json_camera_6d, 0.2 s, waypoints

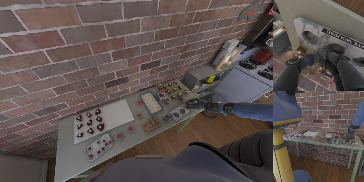R 548 116 980, -17 -2 98, -72 68 -11, 0, tips 0 -12 177, 15 10 178, -15 11 179. Base. Camera 883, -1 -65 -76
{"arm": {"position": [0.548, 0.116, 0.980], "rotation": [0.668, 0.732, 0.133, -0.723, 0.681, -0.115], "gripper": 0.000, "thumb": [0.000, -0.012, 0.177], "index": [0.015, 0.010, 0.178], "middle": [-0.015, 0.011, 0.179]}, "base": [0.000, 0.000, 0.000]}

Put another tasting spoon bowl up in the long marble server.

{"arm": {"position": [0.548, 0.116, 0.981], "rotation": [0.668, 0.732, 0.133, -0.723, 0.681, -0.115], "gripper": 0.000, "thumb": [0.000, -0.011, 0.176], "index": [0.015, 0.010, 0.178], "middle": [-0.015, 0.008, 0.178]}, "base": [0.000, 0.000, -0.001]}
